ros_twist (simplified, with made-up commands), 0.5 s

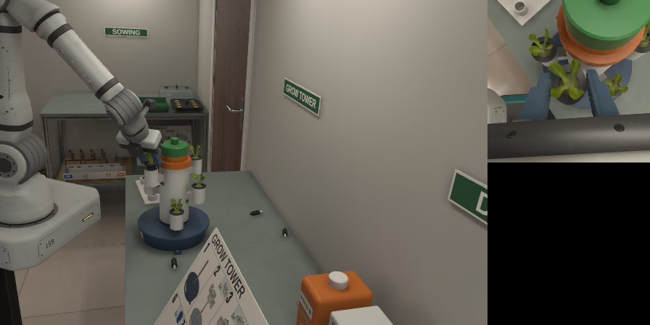R 334 197 1069, -1 58 -82, 100 2 0, 37. Base. Camera 899 -809 1509, -26 90 -36, 95 30 6

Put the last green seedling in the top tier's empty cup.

twist: {linear: {x: 0.000, y: 0.000, z: -0.016}, angular: {x: 0.00, y: 0.00, z: 0.00}}
gripper: {position: 0.055}
cmd_vel: {linear: {x: 0.000, y: 0.000}, angular: {z: 0.000}}
